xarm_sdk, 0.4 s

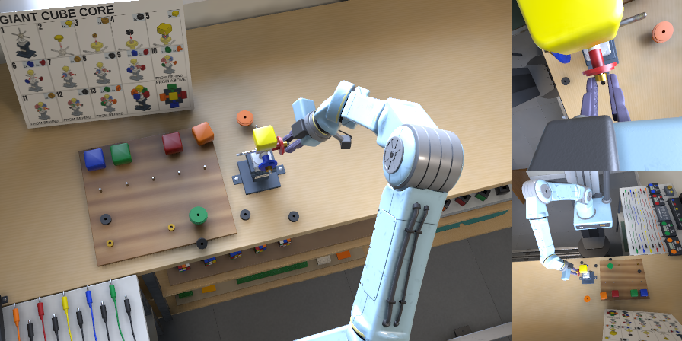R 590 -70 154, 6 52 -85, 99 -11 0, 15. Base. Camera 82 234 1336, 36 -16 -92, -28 -96 6
arm.set_servo_cartesian([589.6, -69.8, 154.0, 179.8, -31.5, 83.9])
arm.set_gripper_position(173)
base.move(0.0, 0.0, 0.0)

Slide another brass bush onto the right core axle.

arm.set_servo_cartesian([591.4, -67.0, 154.1, 180.2, -31.4, 89.0])
arm.set_gripper_position(0)
base.move(0.0, 0.1, 0.0)
